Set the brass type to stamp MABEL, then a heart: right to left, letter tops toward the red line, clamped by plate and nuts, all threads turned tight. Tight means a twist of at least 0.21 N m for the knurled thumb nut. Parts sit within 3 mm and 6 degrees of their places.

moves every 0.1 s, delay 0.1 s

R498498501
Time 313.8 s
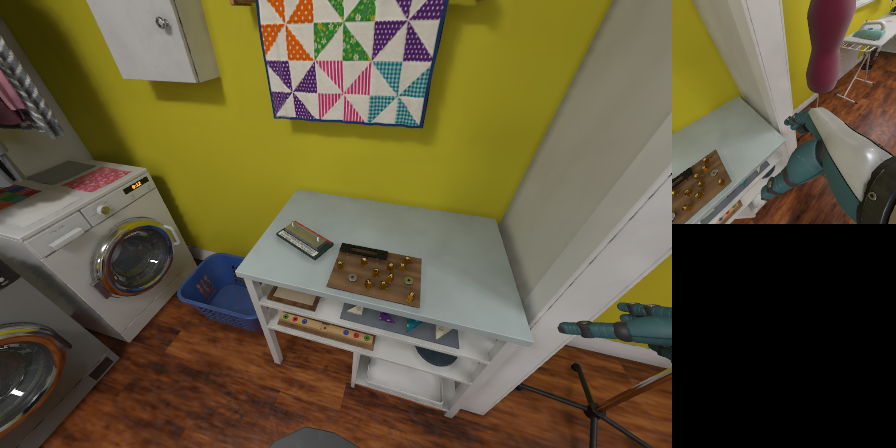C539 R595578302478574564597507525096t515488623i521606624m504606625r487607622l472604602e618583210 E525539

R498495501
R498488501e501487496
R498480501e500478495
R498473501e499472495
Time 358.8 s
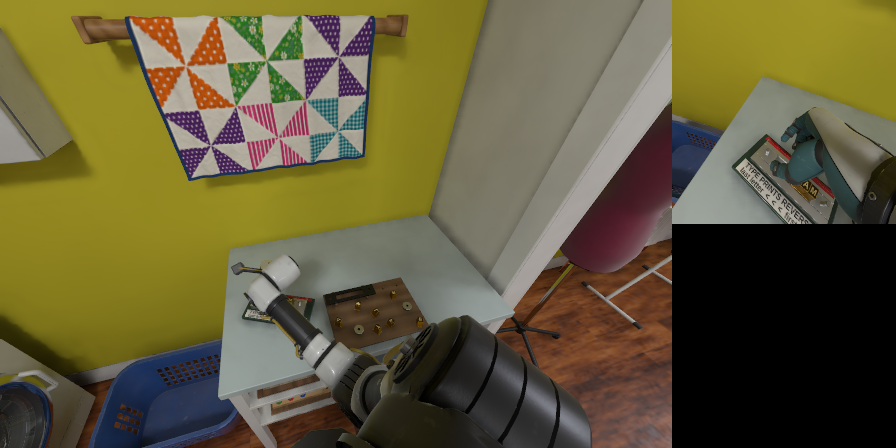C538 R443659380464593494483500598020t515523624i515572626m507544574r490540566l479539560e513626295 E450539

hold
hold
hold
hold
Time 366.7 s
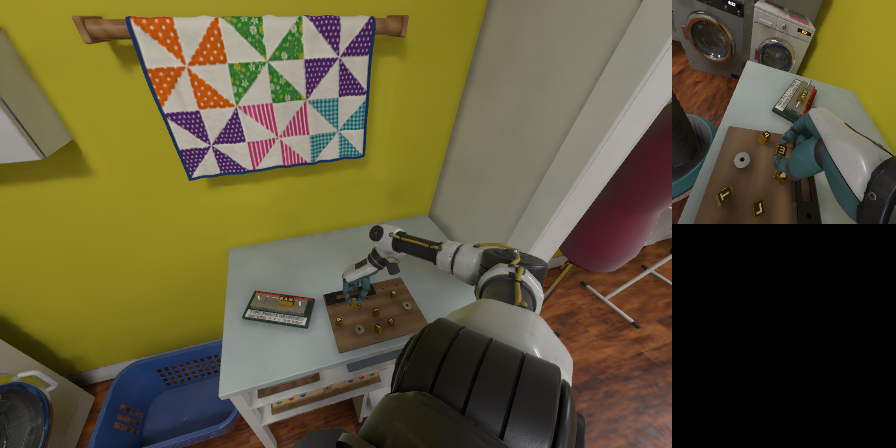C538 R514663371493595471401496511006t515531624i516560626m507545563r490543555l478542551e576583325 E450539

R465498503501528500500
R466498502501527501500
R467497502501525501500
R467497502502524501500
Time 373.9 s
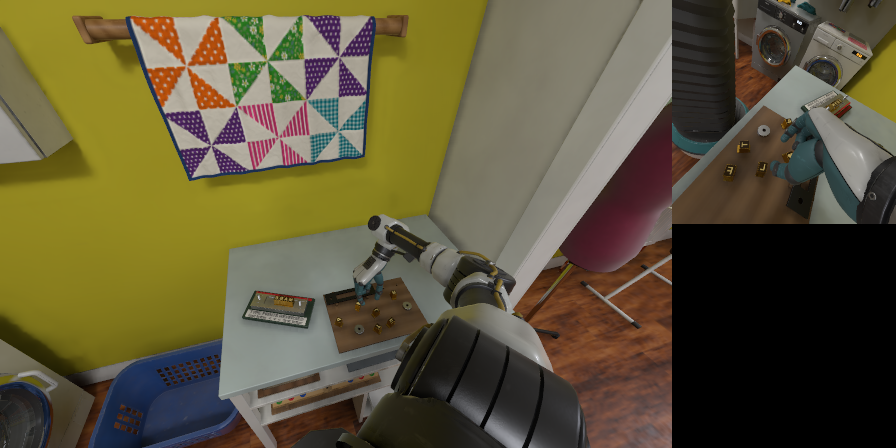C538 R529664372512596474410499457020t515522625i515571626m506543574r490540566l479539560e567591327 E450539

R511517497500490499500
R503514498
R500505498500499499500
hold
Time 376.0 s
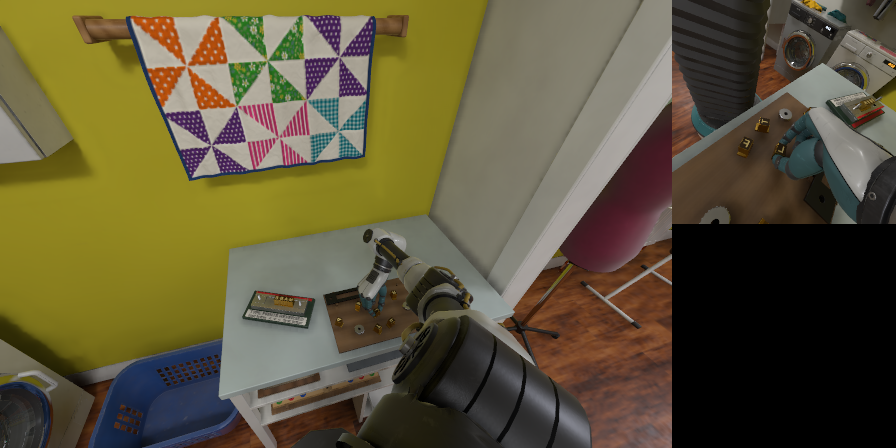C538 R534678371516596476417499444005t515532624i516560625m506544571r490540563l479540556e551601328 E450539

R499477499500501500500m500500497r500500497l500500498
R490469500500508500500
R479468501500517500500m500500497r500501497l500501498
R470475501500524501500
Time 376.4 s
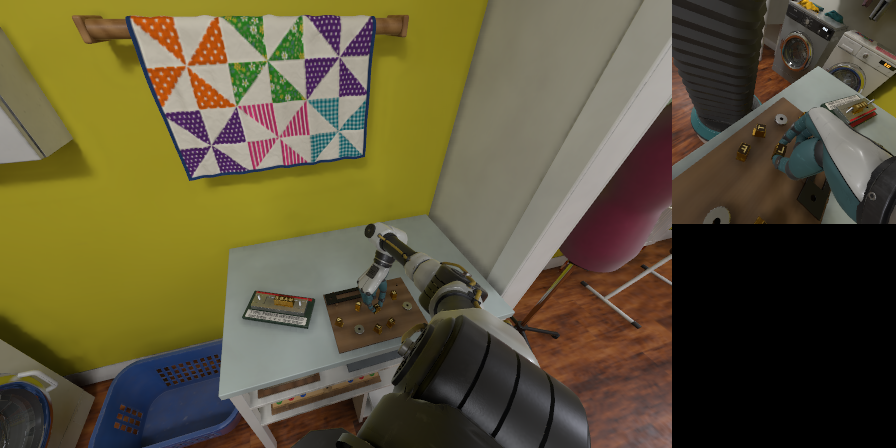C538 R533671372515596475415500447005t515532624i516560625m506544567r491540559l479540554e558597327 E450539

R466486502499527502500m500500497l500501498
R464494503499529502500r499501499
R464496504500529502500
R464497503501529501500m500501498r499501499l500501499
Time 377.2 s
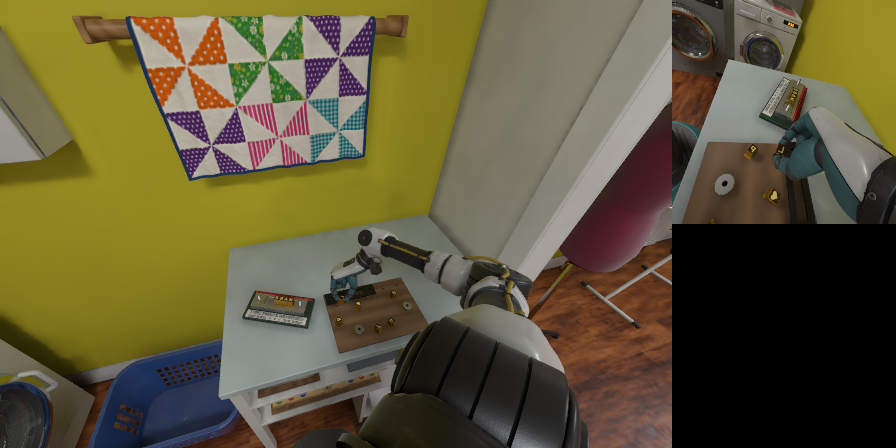C538 R506664374493596472401498516006t515532624i516560625m506545563r490542556l478542551e573590323 E450539

R464497503501529502500
R463497502501529502500
R464497502501529501500
R463496502502529501500
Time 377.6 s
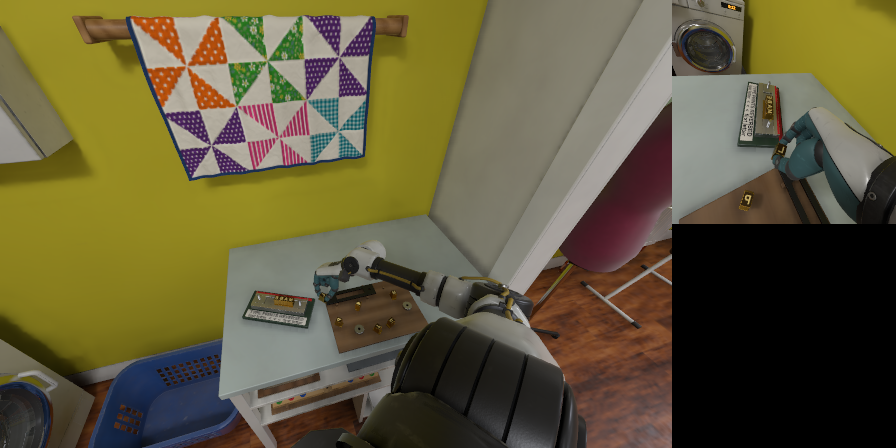C538 R490664376480595478418496558006t515532624i516560625m506545562r490542556l478542551e572599316 E450539

R462497503502529501500
R462497503502529500500
R463497503502529500500
R463497502501529500500
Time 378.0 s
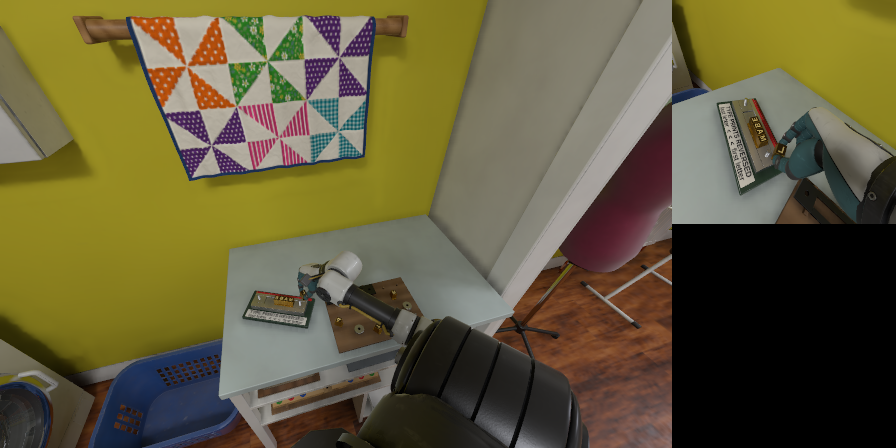C538 R475663378472595490448494585006t515532624i516560625m506545562r490542556l478542551e556618303 E450539

R463498502501529500500
R463498502501529499500
R463499501501528499500
R466505500502525499500
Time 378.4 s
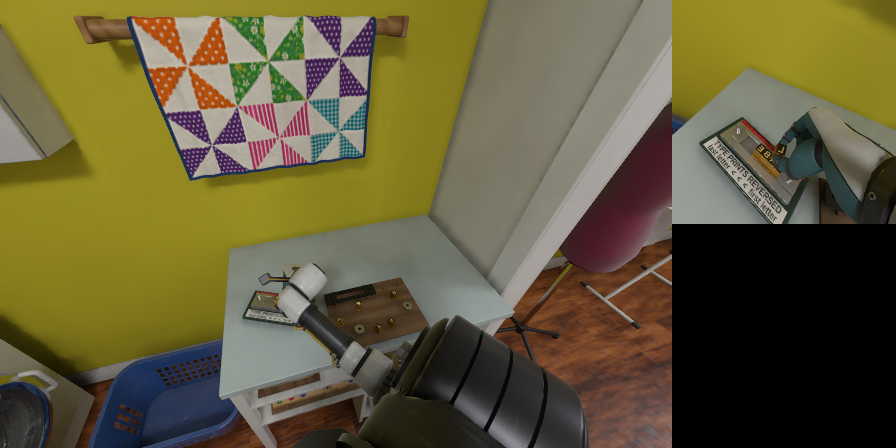C538 R460662380470595503486493599006t515532624i516560625m506545562r490542556l478542551e529628293 E450539

R471513500501521499500
R482518499501513499500
R493518499
R500512499
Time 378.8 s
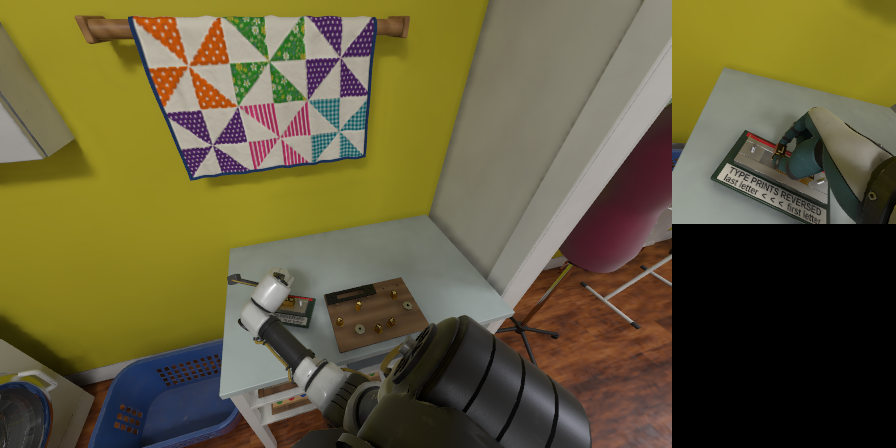C538 R449667381473595513515491598006t515532624i516560625m506545562r490542556l478542551e510628288 E450539

R501504499
hold
Rt502512497r500501499
hold
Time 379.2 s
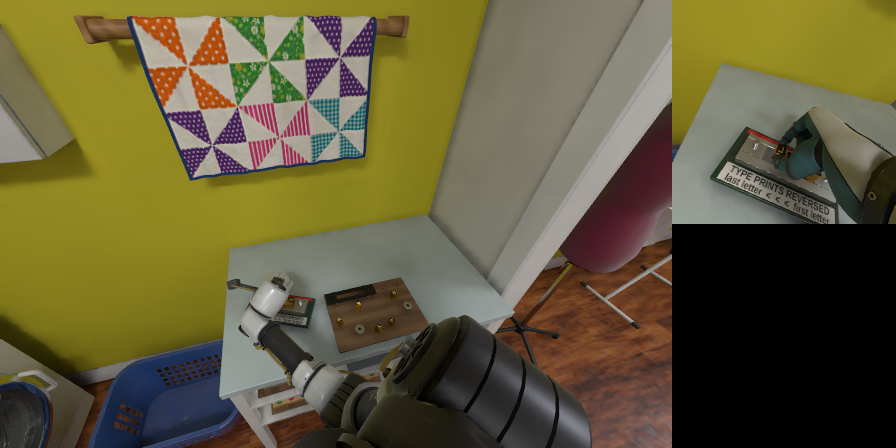C538 R449670381473595513516491598006t515532624i516560625m506545562r490542556l478542551e509628288 E450539

R501498499500501500500
R502499498500501501500
R503500498
R502502498
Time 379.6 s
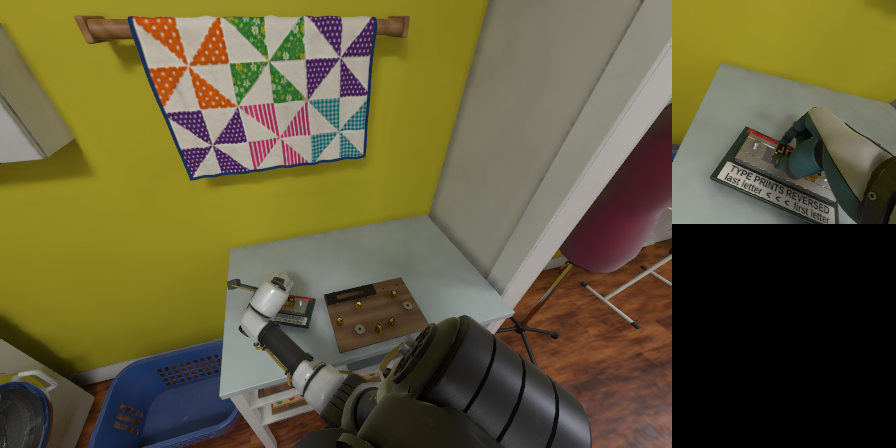C538 R449670381473595513517491598006t515532624i516560625m506545562r490543556l478542551e510628288 E450539

R501502498
R500502497
R500500496499500500500
R500499496
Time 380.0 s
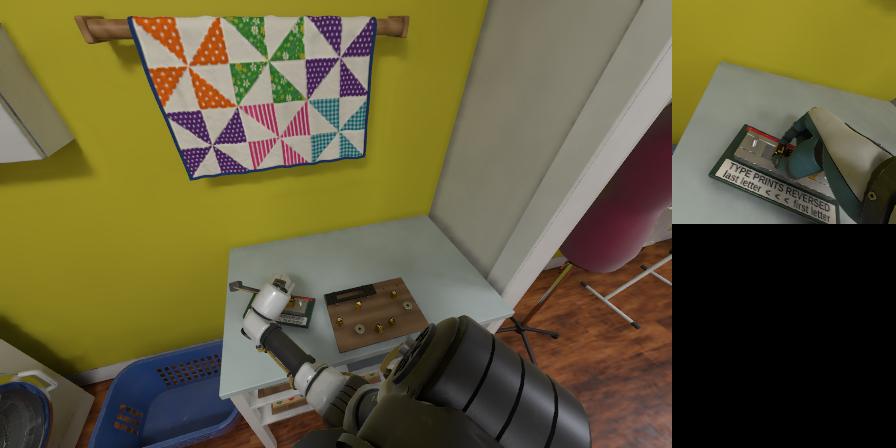C538 R450672381472595513517491598006t515532624i516560625m506545562r490543556l478542551e510628287 E450539

R500499497497500500500
R501500499495500501500
R501500501494500501500
R502500501495500501500
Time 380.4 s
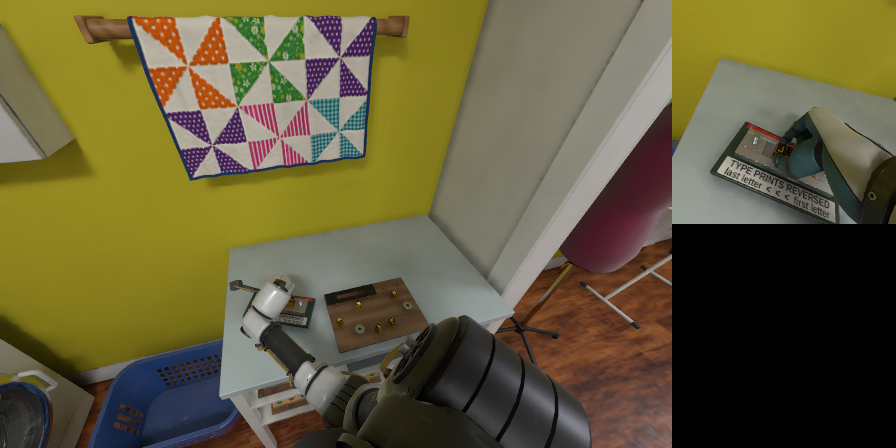C538 R450672380472595510517494598005t516533624i516561626m506545562r490543556l478542551e510628288 E450539

R502499500
R502498500499500500500
hold
hold
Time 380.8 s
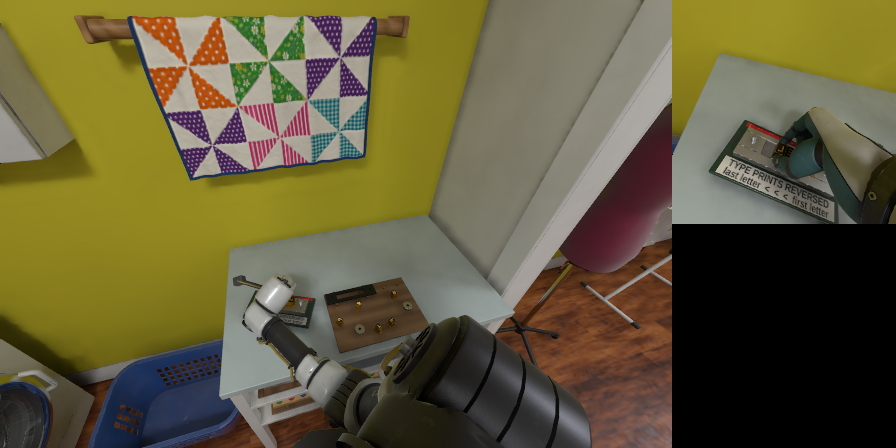C538 R451673380471596505517500599005t516533624i516561626m506545562r490543556l478542551e511627290 E450539

R500498499
Rt501508497i501490497
Rt500503499i500496499
R500497499t500499500i500501500
R500496499t500497500i500503500
R500495499t500496500i500505500
R501486499t500490500i500510500m500500502r500499502l500499501
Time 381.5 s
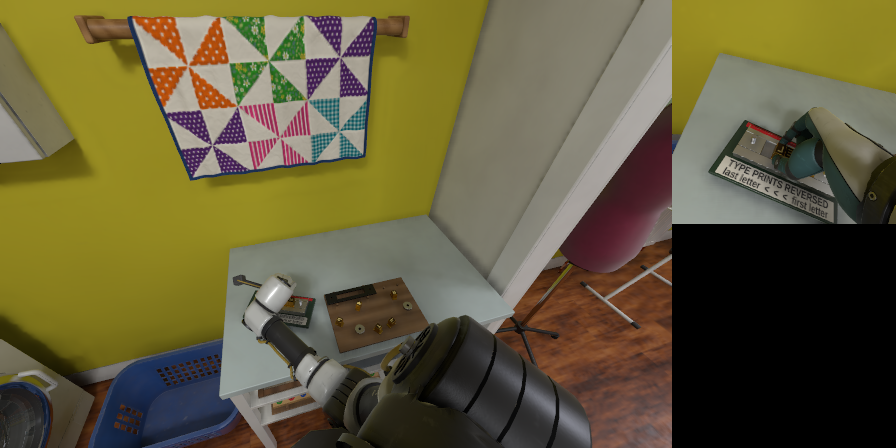C538 R451673380471596505517500599008t516530625i515562626m506545562r490543556l478542551e511627290 E450539

R502476499500498500500t500493500i500508500m500499507r500498506l501498505
R508471499500490498500m500499506r500499505l500498504
R516474499500481496500m500500506r500499507l501498506
R521484499500474494500m500500506
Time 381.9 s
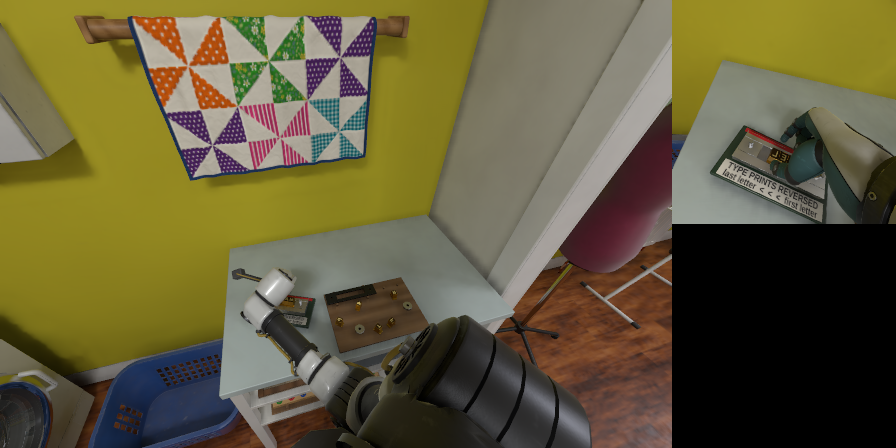C538 R452666381471596504514500599020t516523624i515571626m506544567r490541559l478541553e513627291 E450539

R523493499500471494500r500499504l501499504
R523498499501471494500m500500502r500500502
R523499499502471495500m500500501
R523499498502471495500i499499500r500500501
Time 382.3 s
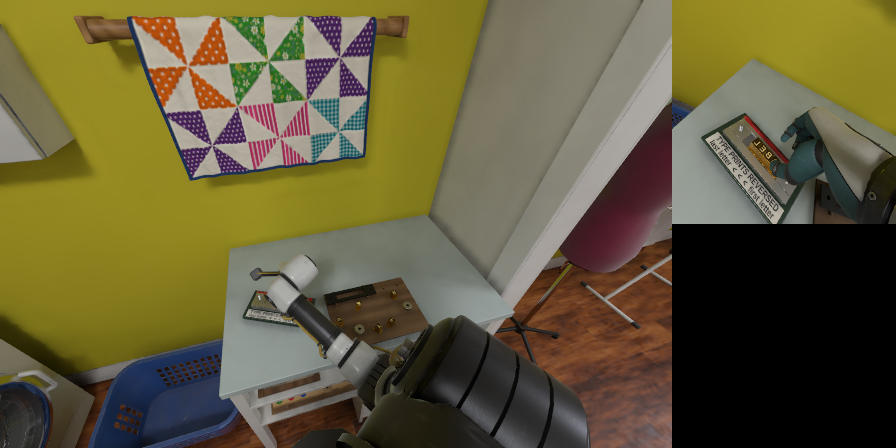C538 R462661380480598495473500596021t515522624i516572626m506544573r490540565l479539559e528627297 E450539

R523499498503471495500
R522499498503471495500
R523500498504471495500
R523500498504471496500
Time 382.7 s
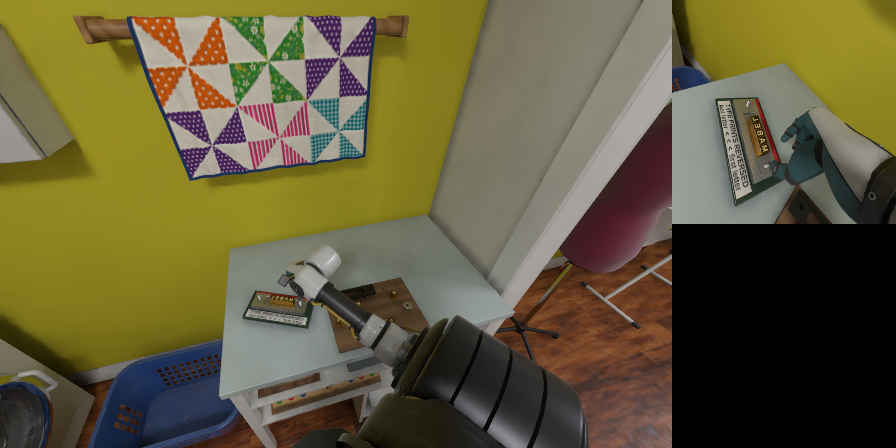C538 R470662380489599492440500580020t515522624i515571626m507544574r490540566l479539559e544621305 E450539

R523500498504472497500
R523500498505471497500
R523500498505471498500
R523500497505471498500
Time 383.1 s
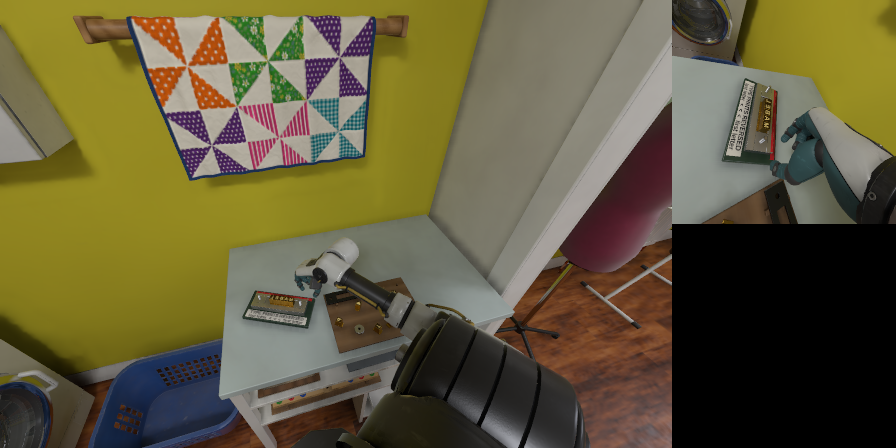C538 R481662379499600497411500545020t515522624i515571626m507544574r490540566l479539559e558612312 E450539

R524499497506472499500
R524499498506471499500
R524500498506471500500
R524500498505471501500
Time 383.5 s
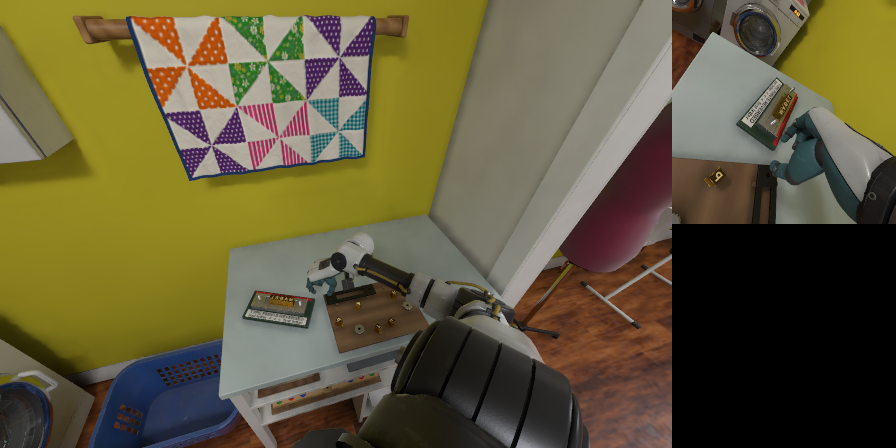C538 R490663379500600504401500511020t515522624i515571626m507544574r490540566l479539559e567601318 E450539

R524501497505471501500
R524500497506471501500
R524500498506471502500
R525500498505471503500
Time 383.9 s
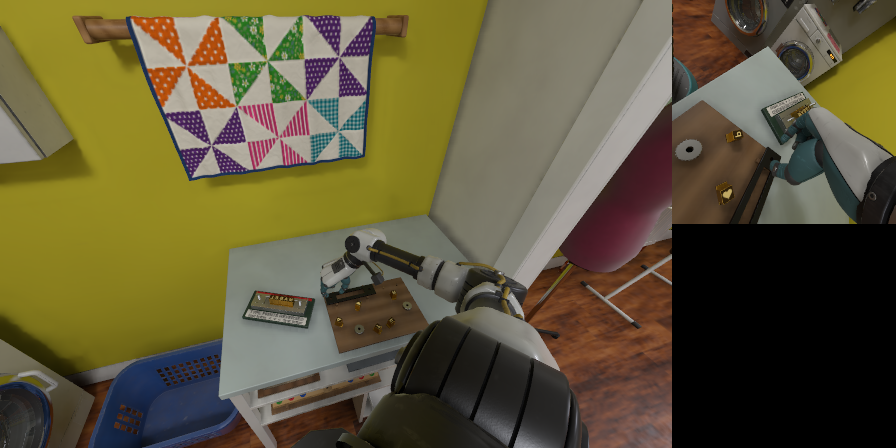C538 R501663378495599513406500465020t515522624i515571626m507544574r490540566l479539559e571593322 E450539

R525500498504471503500
R525499498504470504500
R525500498504470504500
R524502499504472504500
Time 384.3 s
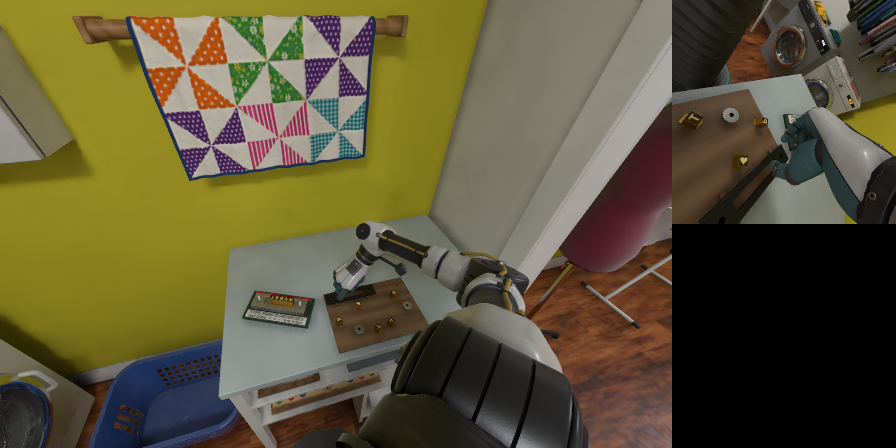C538 R510664378486598515425500434020t515522624i515571626m507544574r490540566l479539559e571589325 E450539

R522504499503474504500
R515510499502482503500
R507517499501490501500
R502514498500496500500
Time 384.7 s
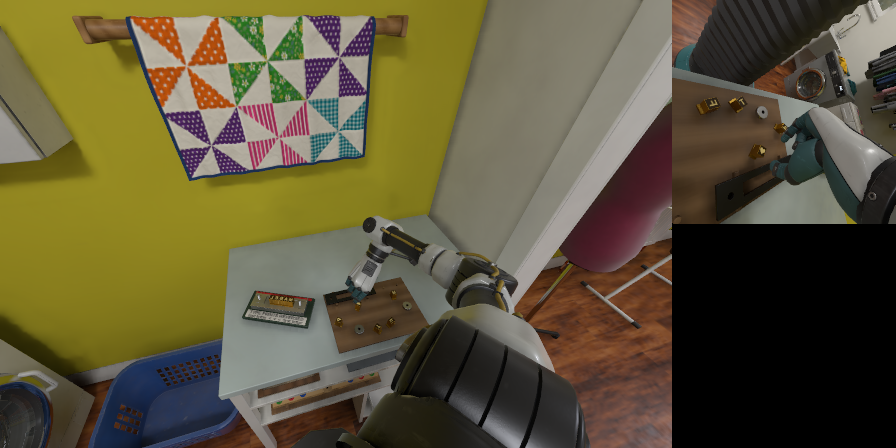C538 R520666378473596512457500410020t515522624i515571626m507544574r490540566l479539559e567592326 E450539

hold
hold
hold
R500506499t499505500i500494500
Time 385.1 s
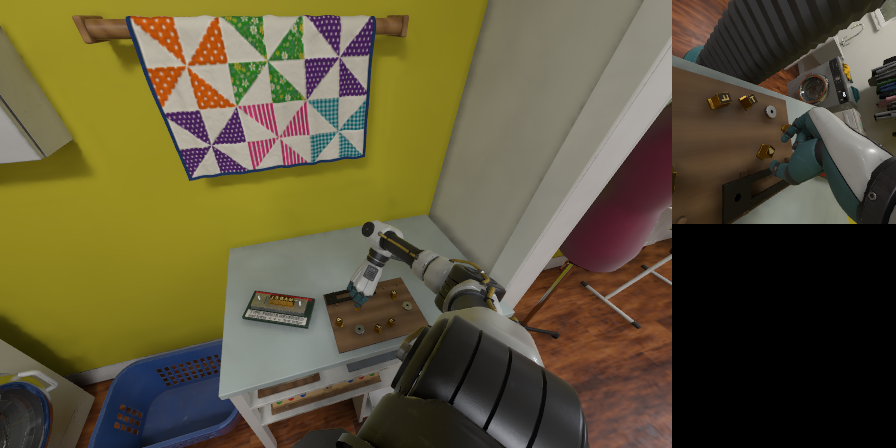C538 R521670377473596511460499408020t515522624i515571626m507544574r490540566l479539559e563596325 E450539

R500513500501500499500
R499516499t500505500i501493500
R499513499t500504500i501493500
R499509499t500504500i501493500
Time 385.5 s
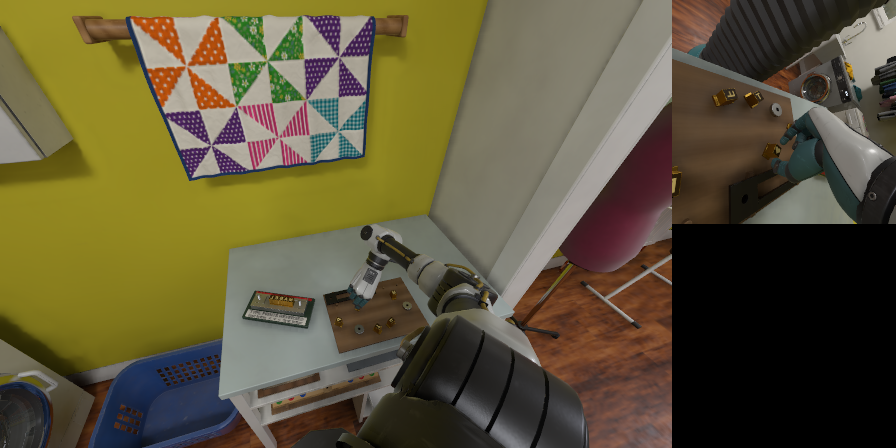C538 R521675378473596512460500408013t515527624i515565626m507544574r490540566l479539559e560599325 E450539

R499504499t500504500i500493500
Rt500504500i500499499
R500499499t500501500i500496499
Rt500506498i501492497m500500499r500500499l500500499
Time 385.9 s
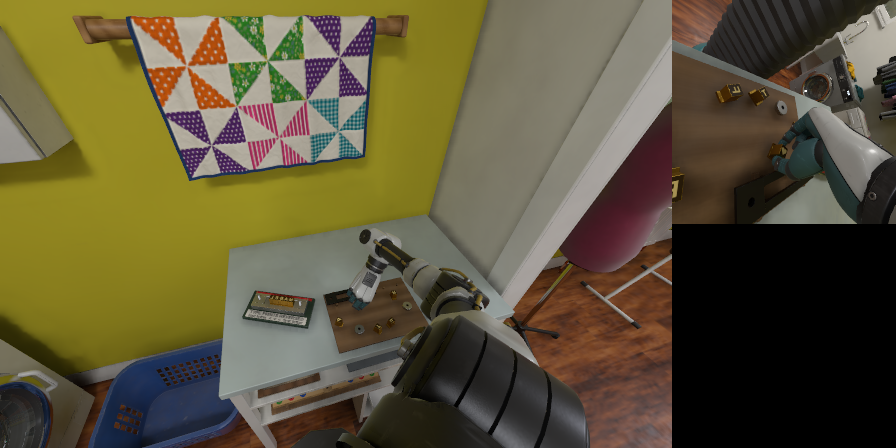C538 R521678378473596512460500408007t515530625i515560626m507544574r490540566l479539559e558601325 E450539

Rt501509497i502487496m500500497r500500497l500500498
Rt501512497i502487496l501500497
R499496499m500500497r500500497
R499486499t501512497m500500497r500500497l501501497
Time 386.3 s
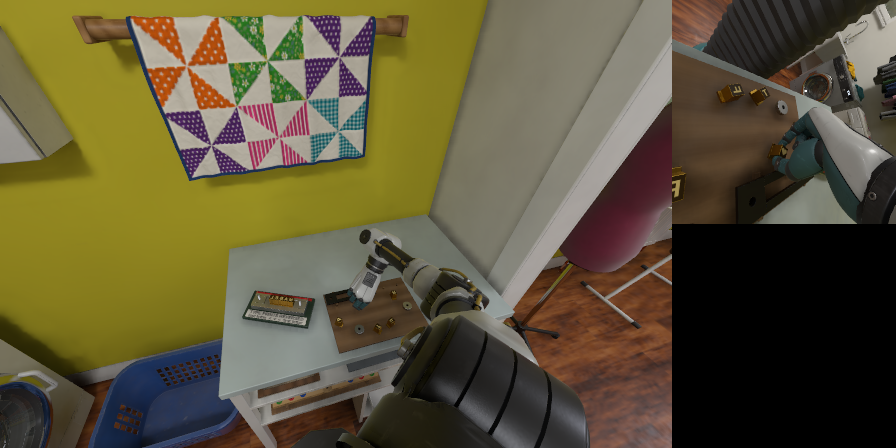C538 R521678378474596512460500408006t515530624i516558625m507544572r490540564l479539557e557601325 E450539

R498475499500502500500m500500497r500500497
R491468499500511500500m500500497r500500497l500500498
R482469498500520501500m500500497r500500497l500500498
R475478498500526501500
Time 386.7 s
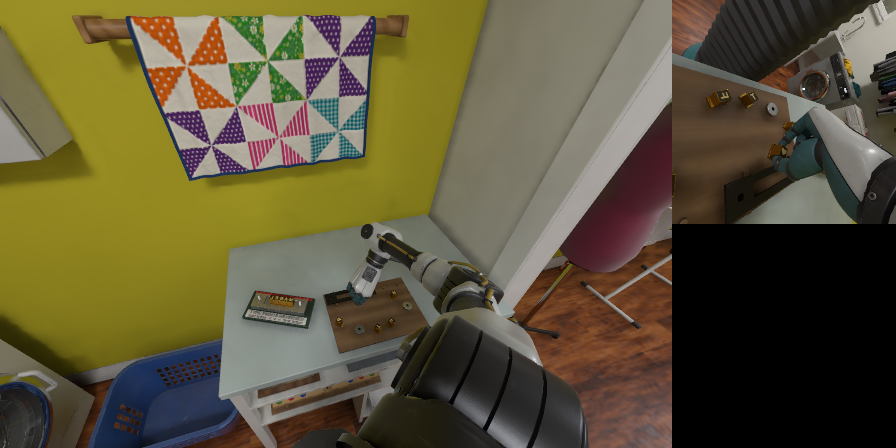C538 R520672378474596513458501409006t515530625i516558626m507544569r490540561l479540555e565595325 E450539

R472489498499528501500m500500497r500501497l500501498
R471495499499530501500
R471497500499530501500
R471497500500530501500m500501498r500501499l500501499
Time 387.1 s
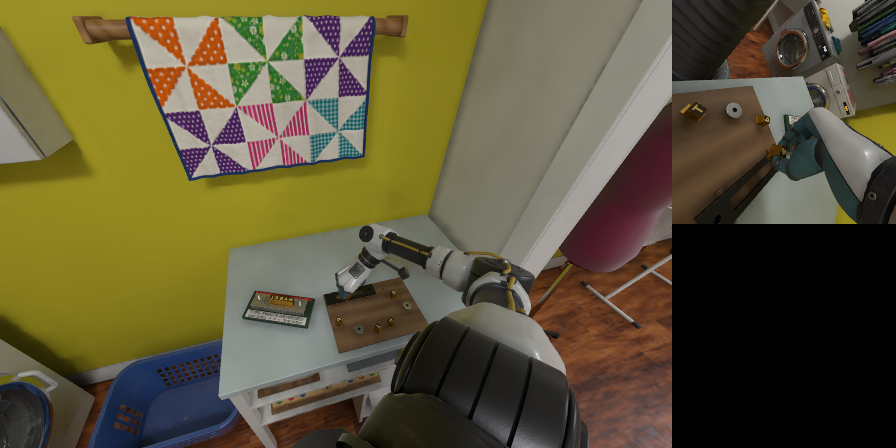C538 R509665378481596521425500434006t515530625i516558626m507544565r490541557l479540552e573588324 E450539

R472497500500530501500
R472497500501530501500
R471497500501530502500r499501499l500501500
R470497500501530502500
